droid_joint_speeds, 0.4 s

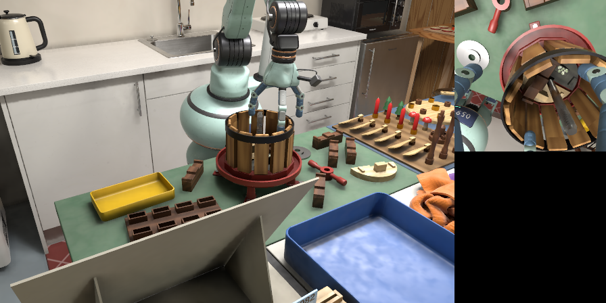R joints 19 11 104 1 56 74, 411 -153 175, -1 -4 -100, -5 -100 4, 131, tips 0 -73 147, 64 36 147, -64 36 147. Torso joints 243. Base. Camera 1138 -778 576, -74 48 -47, 54 84 -1

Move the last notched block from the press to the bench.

[-0.04, 0.19, 0.22, -0.01, -0.43, -0.01, 0.08, 0.000, 0.000, 0.000, 0.000, 0.000, 0.000, 0.000, 0.000, 0.000, 0.000, 0.000, 0.000, 0.000]
